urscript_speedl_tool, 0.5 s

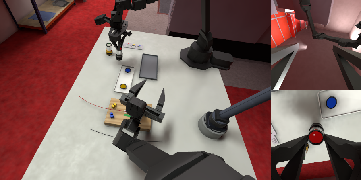R -44 446 654, -1 100 2, -29 2 -96, 30. L 96 381 342, 44 -29 85, -88 0 47, 66. Camera 552, 7 76 64, 100 -9 0

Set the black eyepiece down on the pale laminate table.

speedl(in_tool([-0.029, -0.019, 0.066, 0.00, 0.00, 0.04]), a=5) # right
rq_move(153) # right
speedl(in_tool([0.000, 0.000, 0.000, 0.00, 0.00, 0.00]), a=5) # left
rq_move(1) # left
